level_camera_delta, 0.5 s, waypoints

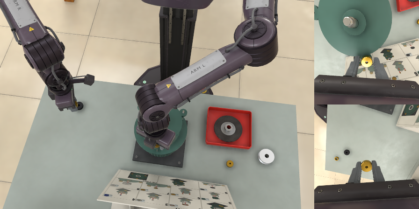R -294 896 426, 0 100 0, 19 0 -98, 24. L -19 948 306, 1 100 0, 87 -1 -49, 34. Base. Camera 1178, -2 90 43, 100 2 0

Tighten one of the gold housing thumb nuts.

R500500500500500500488 L500500500500491500479 B500500500
